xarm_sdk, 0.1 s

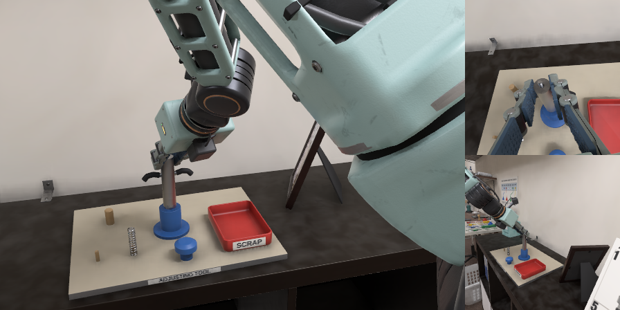R 634 124 162, 75 21 -63, 27 -96 0, 23. Camera -97 190 466, 90 -22 -38, -25 -97 -1
arm.set_servo_cartesian([633.8, 123.7, 162.4, -180.0, -50.6, 15.4])
arm.set_gripper_position(141)

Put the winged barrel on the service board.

arm.set_servo_cartesian([632.8, 123.8, 171.9, -179.9, -50.7, 15.3])
arm.set_gripper_position(86)
